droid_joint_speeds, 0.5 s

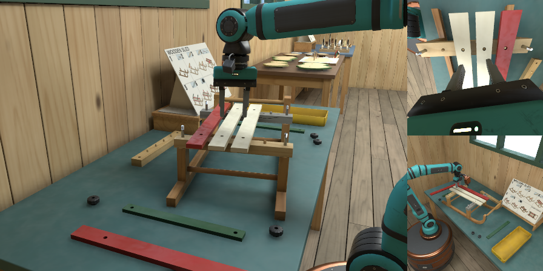R joints 14 -18 115 1 83 62, 458 -94 230, 1 2 -100, 97 24 1, 49. Camera 275 813 482, 27 -91 -33, -96 -28 0

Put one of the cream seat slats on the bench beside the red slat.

[0.48, 0.08, -0.03, 0.00, -0.05, -0.23, 0.55]
